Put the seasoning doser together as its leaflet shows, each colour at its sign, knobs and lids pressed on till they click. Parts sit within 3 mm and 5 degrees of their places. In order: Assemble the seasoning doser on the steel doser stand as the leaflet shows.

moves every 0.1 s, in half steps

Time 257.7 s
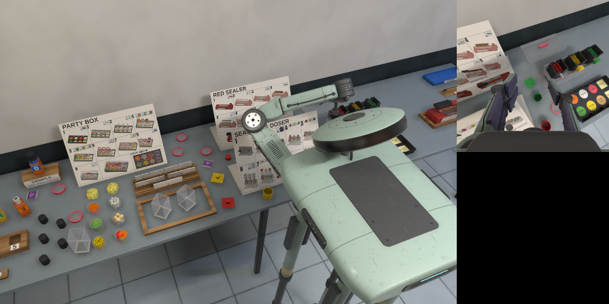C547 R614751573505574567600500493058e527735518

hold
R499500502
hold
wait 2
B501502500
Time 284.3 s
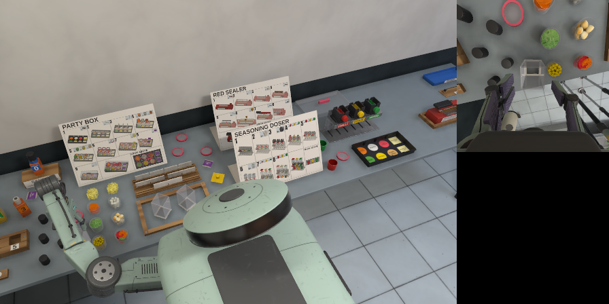C547 R355794435501600500599499511070e411750367

hold
hold
hold
R500520500499502502500
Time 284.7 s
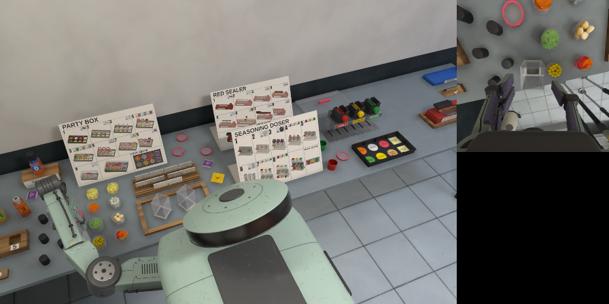C547 R355794436500600500599500511070e411750367

R500540500
R498552499500502500500
R498550499e497520493
R500540500
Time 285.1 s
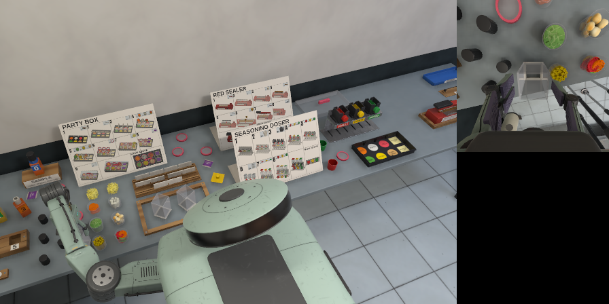C547 R355805436500600500600500510070e411754366

R502532501
R500518500
hold
hold
R500500500500500500483
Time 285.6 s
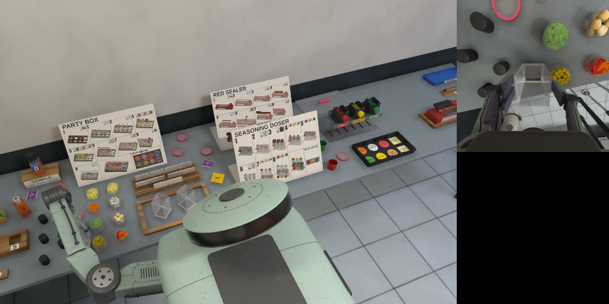C547 R355808436500600500600500510070e410756365

hold
hold
hold
hold
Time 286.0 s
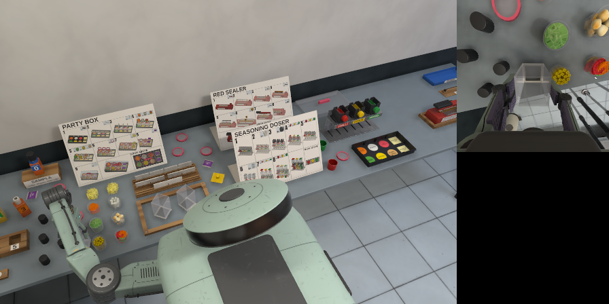C547 R355808436500600500600500510056e410756365

hold
R500496500
R500480500500500500497
R500460500
R502442501
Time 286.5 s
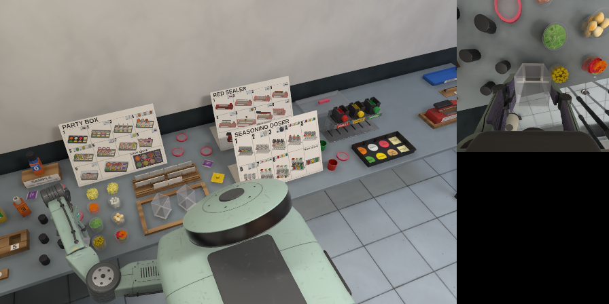C547 R355804436500600500600500510056e411755366

R502438504e505464510
R509444520502498501500
R516454538503496499500
R518470539503496499500
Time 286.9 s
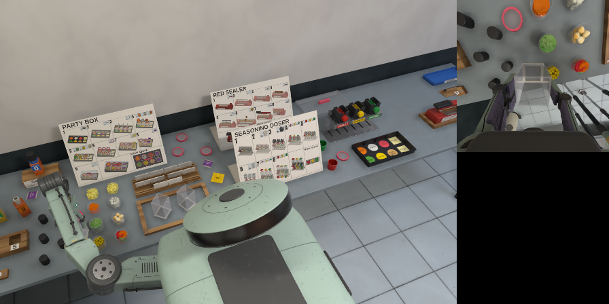C547 R356792439499600501599500511056e411748369

R513484532503496499500
R508494514
hold
R500500500
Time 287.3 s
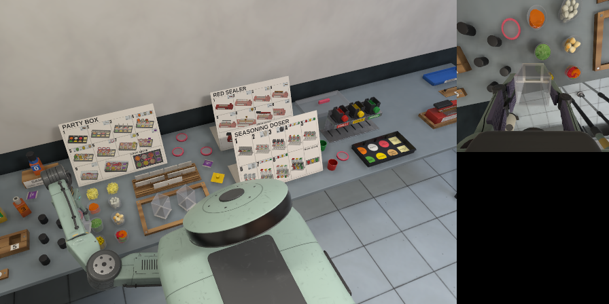C547 R358790444500600502599500513056e411748371

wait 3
B501499500
B502496500
B503492500
B505488500
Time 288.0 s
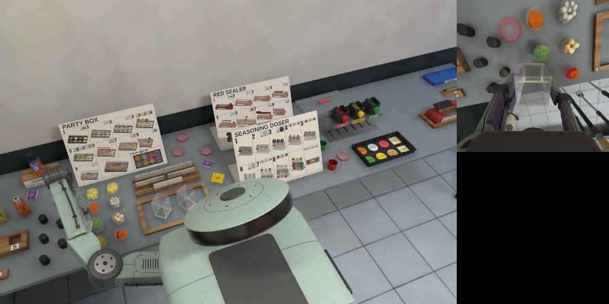C547 R359790445500600502599500513056e412748373

B507484500
B509480500
B510477500
B512473500
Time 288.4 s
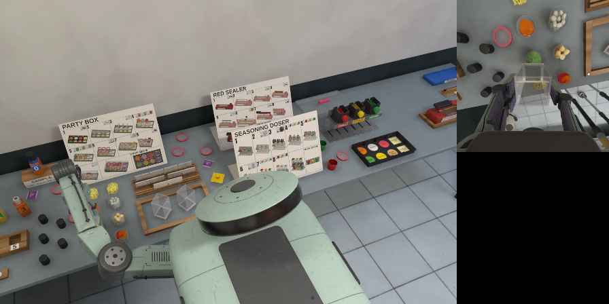C547 R366790451500600502599500513056e418748379

B513470500
B515466500
B516464500
B517462500
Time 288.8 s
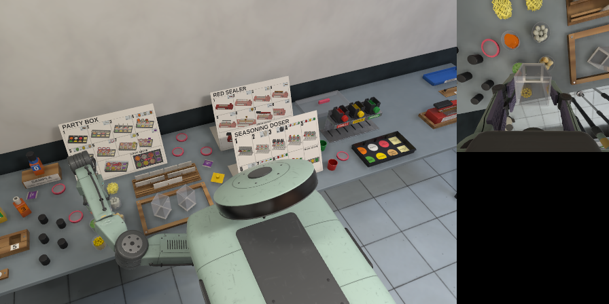C547 R376790462500600502599500513056e429748389

B517460500
B518457501
B519456501
B520455500
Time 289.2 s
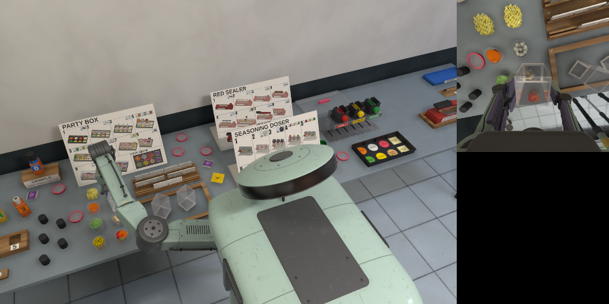C547 R390790475500600502599500513056e443748402

B520455500
B519455500
B520454500
B520455500
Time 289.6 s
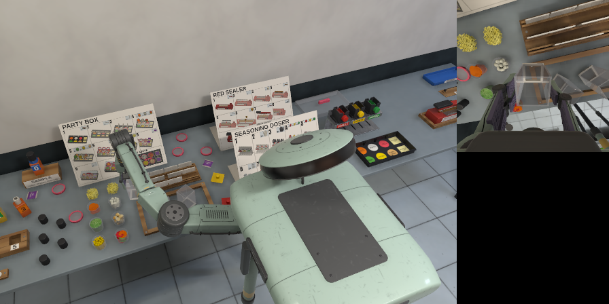C547 R405790489500600502599500513056e458748417

B520456500
B519457500
B518458500
B516461500
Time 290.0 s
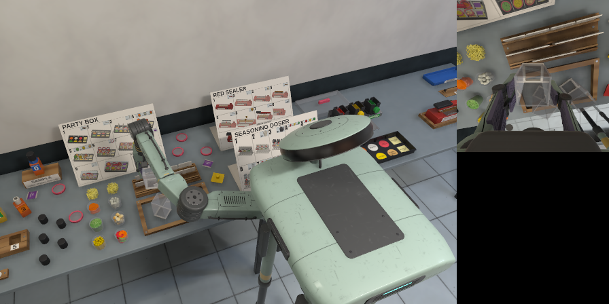C547 R420790503500600502599500513056e472748431

B516463500
B515465500
B514469500
B512472500
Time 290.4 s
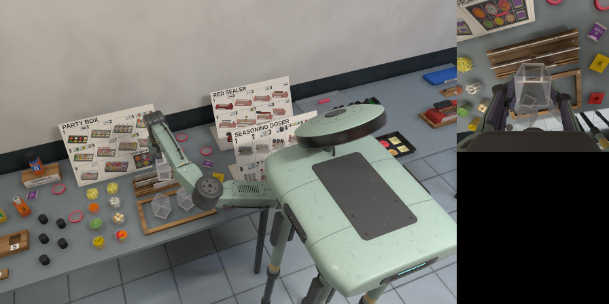C547 R431790515500600502599500513056e484748442

B511476501
B509479500
B508482500
B506486500
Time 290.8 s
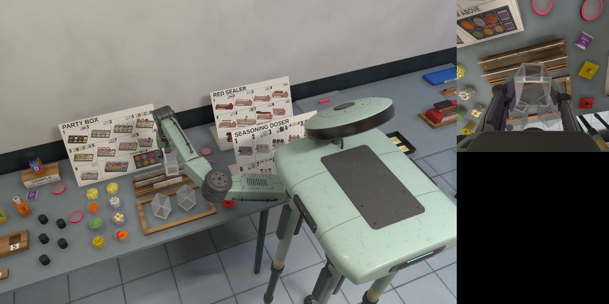C547 R439790522500600502599500513056e491748449

B504490500
B502495500
hold
hold
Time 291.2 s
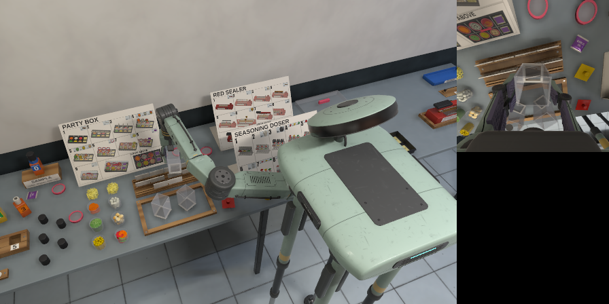C547 R441790524500600502599500513056e493748451

hold
hold
R521496508
R546492517500498500500
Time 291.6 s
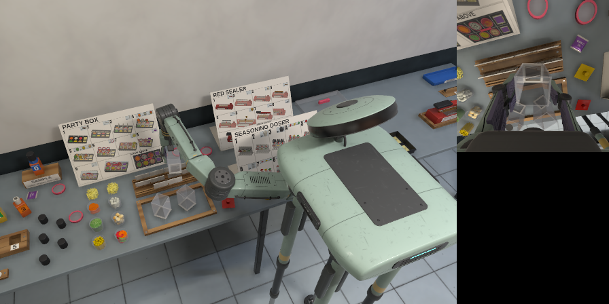C547 R442790524500600502599500513056e493748451

R572486528500496500500e505488489
R591482535500496500500e505484492
R598480540500496500500e506480499
R601480539e504482505
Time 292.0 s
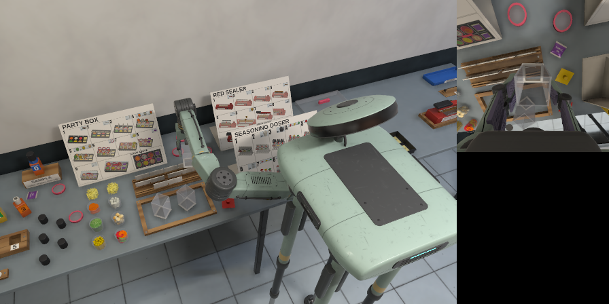C547 R459787531499600502599501516056e495745449

R606480542499496497500e504480512
R602480540499496497500e504478517
R606480542499496497500e504476524
R604480541500496500500e503478530
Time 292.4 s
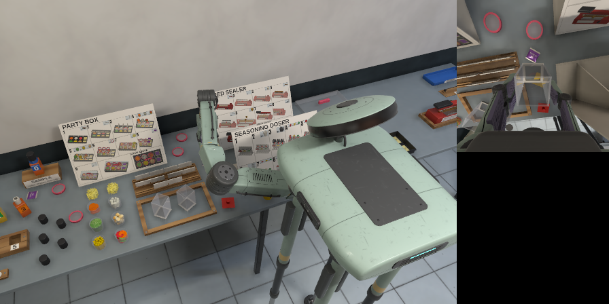C547 R481782540499600501598501519056e495740452

R602482540500496500500e503478533
R602482540e505474538
R604482541499496497500e506472544
R604482541e509472550
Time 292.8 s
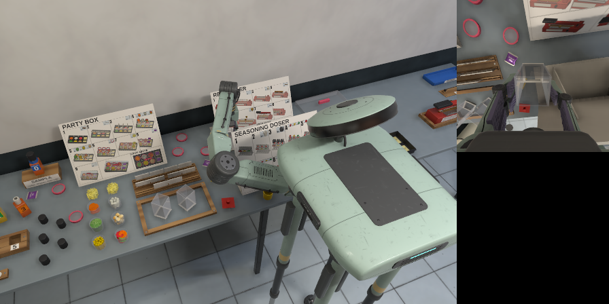C547 R503779549499600501598501522056e496734460

R602482540501496498500e511472554
R605482539501496498500e506488563
R605482539e501502574
R602486540501498498500e508496574
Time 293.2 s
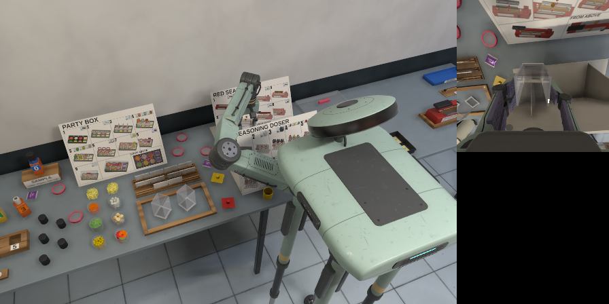C547 R525775558499600501597501524056e498731473

R604484541500496500500e515496582
R603484538498496499500e517500586
R603484538
R602486537501498498500
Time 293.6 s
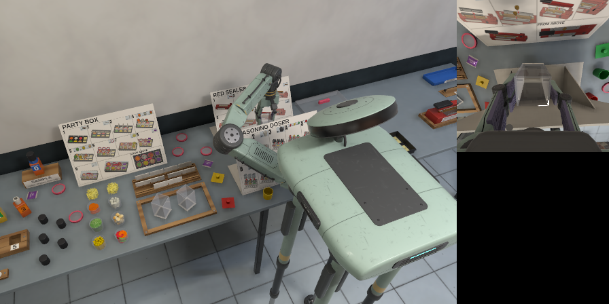C547 R547772567499600500596501526056e502730491

R602486537501496498500e535500588
R606484538e542502592
R603486538500498500500e553488582
R606484538502498501500e559492584
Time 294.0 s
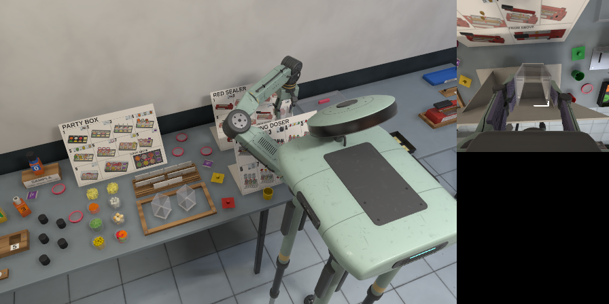C547 R569768575499600500596501528056e511728510

R603484536501496498500e560506585
R602486537
R603486538500498500500
R604486537500498500500
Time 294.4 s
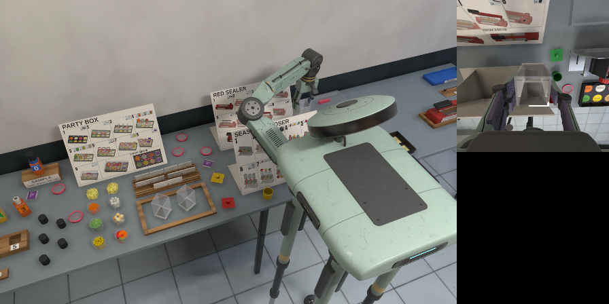C547 R591765584499600499595501530056e525727527

R604486534501496498500
R605486535e587506561
R606486538503498499500e593510558
R604488537502498501500e598504547
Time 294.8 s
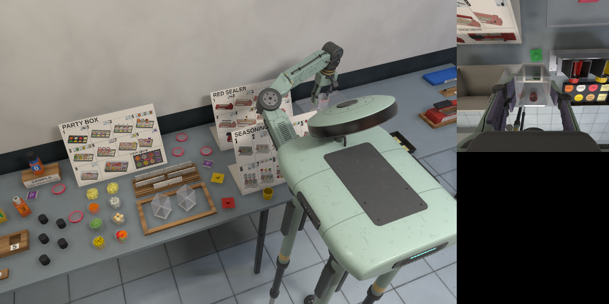C547 R613762592499600499595501532056e544727540

R603490536e603498536
R604490537501498498500e607498529
R595496533501496498500e599504522
R585502529e594506516
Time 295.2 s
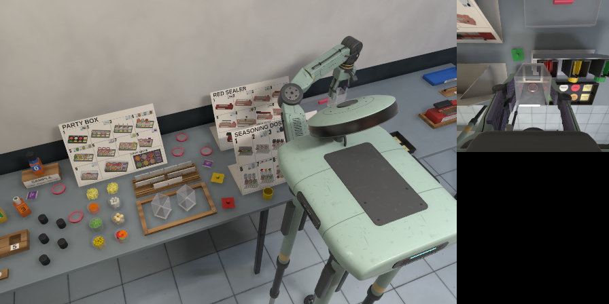C547 R634761599499600499594501535056e567728548

R562510522
R534512514
R512508507
hold
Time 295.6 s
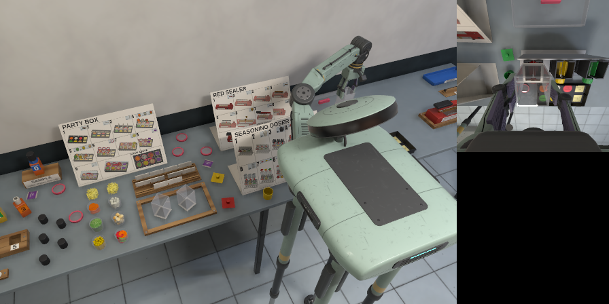C547 R643763603499600499594501535056e577729549

hold
hold
hold
hold
hold
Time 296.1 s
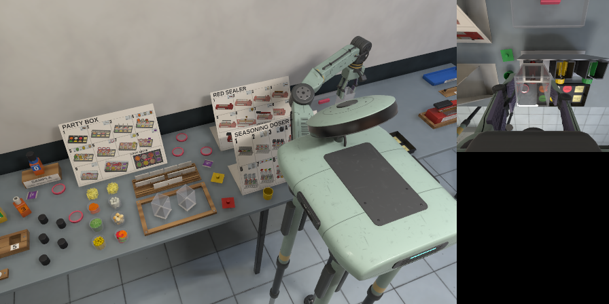C547 R643763603499600499594501535056e577729549

R499510502500498500490
R499520502500496500490
R499522502500498500490
R500516500
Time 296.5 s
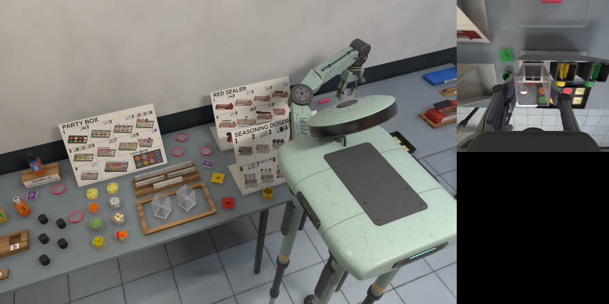C547 R643766603499600500593501536055e575731550

R500510500
R500508500
hold
hold
hold
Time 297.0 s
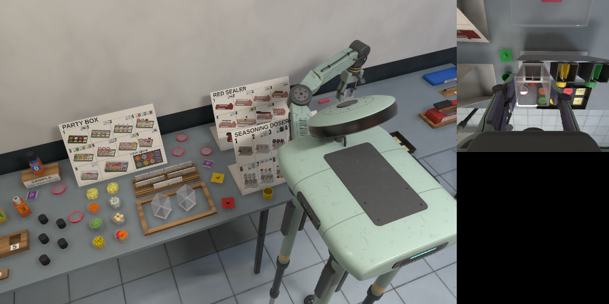C547 R643767603499600500593501536055e575732550

R499502502500500500511
hold
hold
hold
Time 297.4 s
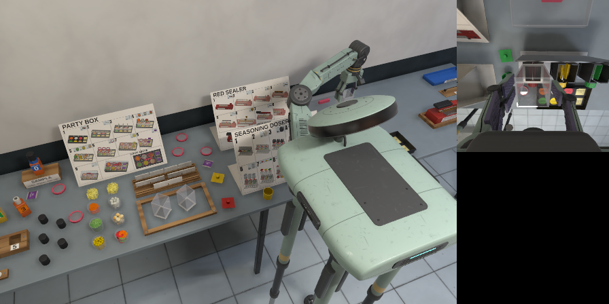C547 R643768603500600499593501536066e575732550

hold
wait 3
R501478498
R499456497500500500504
R498444496
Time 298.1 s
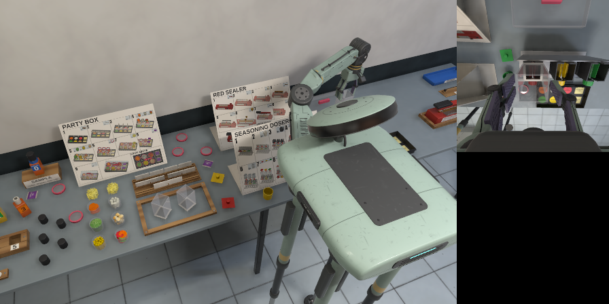C547 R643763603499600499593501536067e576730550

R489444491500498500500e507470485
R462454474e465466481
R434462454498496499500
R417478441497494498500
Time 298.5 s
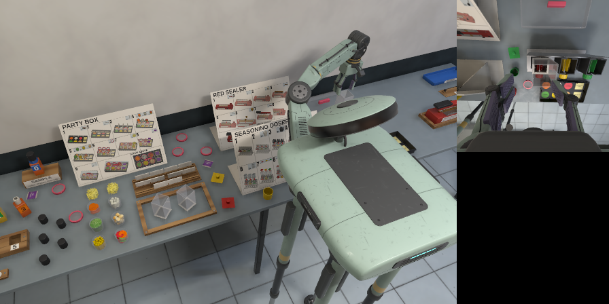C547 R636753597500600500593500538070e569724546

R411490435496492500500
R406498432496492500500e388490461
R407500433496494500500e394492455
R406504432496494500500e396500452
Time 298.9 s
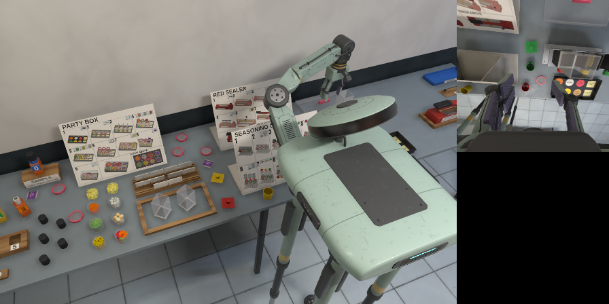C547 R617752583501600498590500543070e546722538

R404508431494494499500e399508447
R403510433494492499500
R406510435494492499500
R406510435496494500500
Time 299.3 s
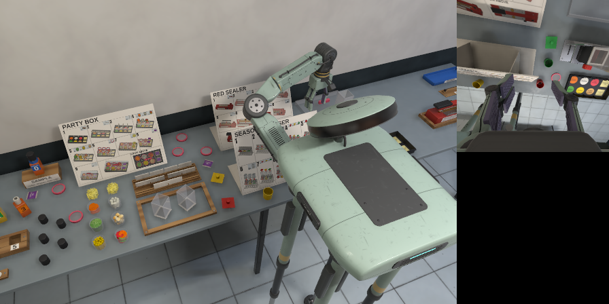C547 R597753569503600496588500548070e525725525

R406512435496494500500e420522432
R404512435496492500500e423524424
R403514437496492500500e427530420
R403514440497494501500e434532417
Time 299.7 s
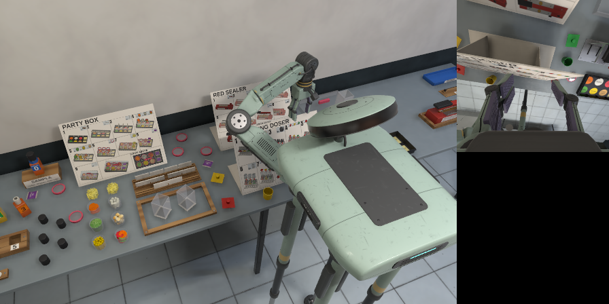C547 R577756555504600495585499552070e509730509

R402516442497494501500e442516396
R402516442497494501500e450510387
R402516442497494501500e461506377
R399518442497492501500e474500368
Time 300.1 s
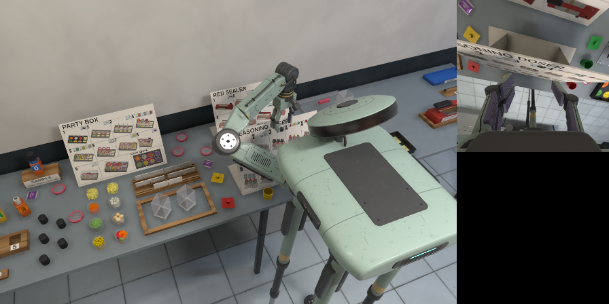C547 R557759542504600495583500556070e498734485

R400518445497492501500e484500370
R399518447499494502500e495500372
R400520449502494501500e500510387
R399522451501492503500e508508392
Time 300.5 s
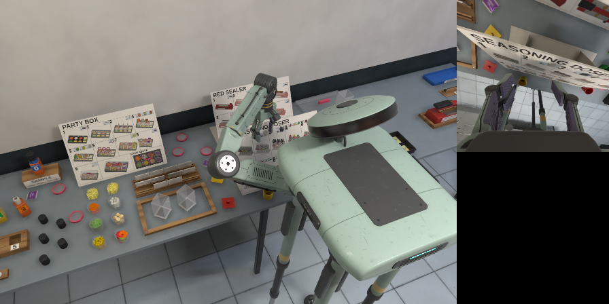C547 R536763531504600495580499560070e496735458

R397524450501492503500e519502394
R400522452501494503500e525500407
R399522454501492503500e527500415
R399522454501490503500e528500425
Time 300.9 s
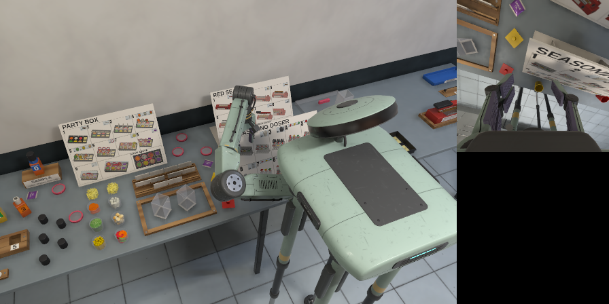C547 R515768520504600496577499564070e501736437

R399522454501490503500e521512440
R396522452501490503500e522508445
R397520453501488503500e525498452
R399520454502486504500e519504462
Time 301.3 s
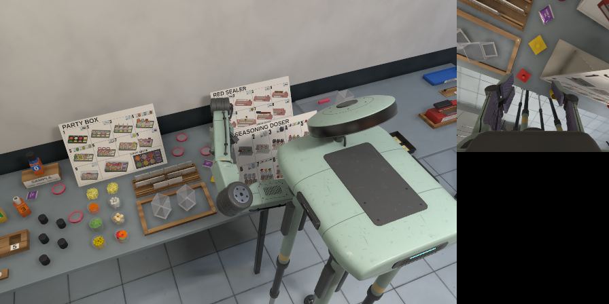C547 R493773509504600497571499570070e506737426

R400520452502486504500e511516471
R399520451501484503500e504522479
R400520452501482503500e501518487
R399520451501480503500e499518490
